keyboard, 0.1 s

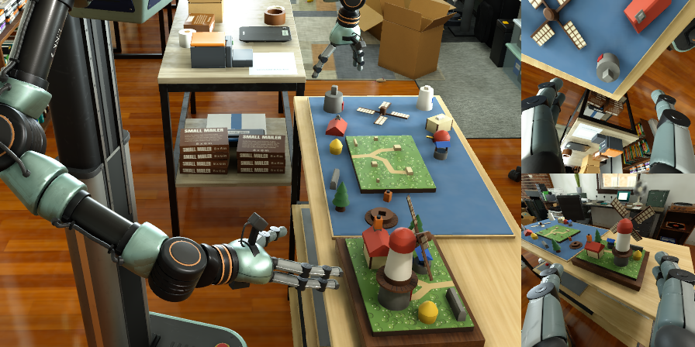R 74 672 814, 81 29 50, 53 -3 -85, 126, tips 0 -75 146, 12 74 147, -12 74 147. L 221 718 1696, -10 98 18, -88 0 -47, 126, tips 0 73 146, 12 -71 147, -12 -72 147. Base. Camera 862, 0 53 85, 100 0 0

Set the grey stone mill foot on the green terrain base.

L> a1 f7 x20 thumb 0 -1 0 index 0 2 0 middle 0 1 0
